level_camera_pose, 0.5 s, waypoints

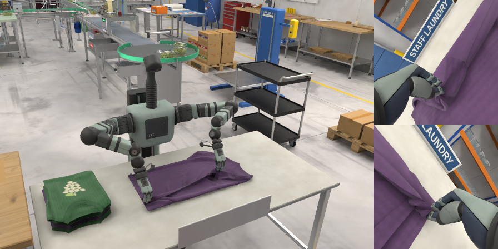R -173 1088 1381, -1 100 0, 50 0 -87, 0, tips 12 30 105, 17 42 105, 2 41 107, -10 39 103. L 206 1060 1639, 0 100 1, -35 -1 94, 0, tips 12 -31 105, 18 -44 106, 3 -43 106, -11 -38 102. Base. Camera 1925, 1 43 90, 100 -2 0
R457772595499600500550500413000t500500500i500500500m500500500r500500500 L551765660500600501465499594000t500500500i500500500m500500500r500500500 B500500500

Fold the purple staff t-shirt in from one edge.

R457773595t506534482i499482491m502488493 L551768660500600501465499594000t505466482i498520490m501510494
